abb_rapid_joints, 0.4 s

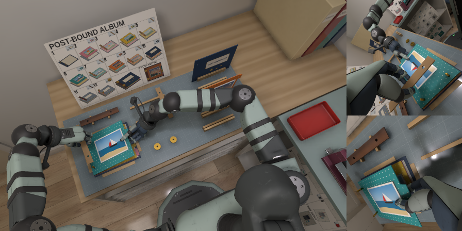R joints 95 8 86 85 45 -17 71, 456 189 69, -19 97 -18, 14 -15 -98, 0, tips 13 33 104, 17 46 105, 3 45 106, -11 47 103. L joints 151 39 3 87 -1 -70 -104, 477 319 134, 0 1 -100, -1 100 1, 17, tips 12 -25 104, 19 -54 105, 5 -54 105, -8 -36 48. Torso joints 637. Base. Camera 154 119 952, 33 -15 -93, -40 -92 1
T_ROB_R: MoveAbsJ [95.4,8.1,86.3,85.1,45.0,-16.7,71.0], vmax, fine, tool0;
T_ROB_R: g_MoveTo 0.0;
T_ROB_R: Set_thumb [13.2,33.1,104.3];
T_ROB_R: Set_index [17.0,46.2,105.0];
T_ROB_R: Set_middle [2.8,44.6,105.7];
T_ROB_R: Set_ring [-10.7,46.9,103.1];
T_ROB_L: MoveAbsJ [150.7,38.8,2.9,86.7,-0.9,-69.6,-104.3], vmax, fine, tool0;
T_ROB_L: g_MoveTo 16.7;
T_ROB_L: Set_thumb [12.5,-24.7,104.0];
T_ROB_L: Set_index [19.1,-54.3,104.9];
T_ROB_L: Set_middle [5.0,-53.7,104.7];
T_ROB_L: Set_ring [-8.4,-35.8,48.0];
Set_torso [636.9];
Set_base [0.0,0.0,0.0];

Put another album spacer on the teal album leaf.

T_ROB_R: MoveAbsJ [96.5,7.2,86.2,85.3,47.1,-15.8,73.9], vmax, fine, tool0;
T_ROB_R: Set_thumb [12.2,33.1,104.3];
T_ROB_R: Set_index [17.0,45.2,105.0];
T_ROB_R: Set_middle [2.8,43.6,105.7];
T_ROB_R: Set_ring [-10.7,46.8,103.1];
T_ROB_L: MoveAbsJ [150.8,38.8,2.9,86.8,-0.9,-69.6,-104.3], vmax, fine, tool0;
T_ROB_L: g_MoveTo 1.8;
T_ROB_L: Set_thumb [11.5,-29.7,103.0];
T_ROB_L: Set_index [19.5,-52.2,104.3];
T_ROB_L: Set_middle [5.0,-51.2,103.9];
T_ROB_L: Set_ring [-8.4,-35.8,47.9];
Set_base [-0.1,0.2,0.0];
